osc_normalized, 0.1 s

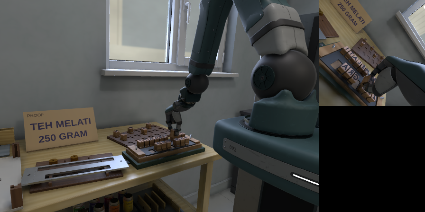R 0 -404 104, -13 -1 -99, 0 -100 1, 9, tips 15 30 124, 16 62 125, 6 45 63. Base. Camera 511 213 365, -56 -80 -20, -82 56 5

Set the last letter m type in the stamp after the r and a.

[0.000, 0.000, 0.000, 0.000, 0.000, 0.000, 1.00, 0.000, 0.000, 0.000, 0.000, 0.000, 0.000, 0.000, 0.000, 0.000, 0.025, 0.000, 0.000]
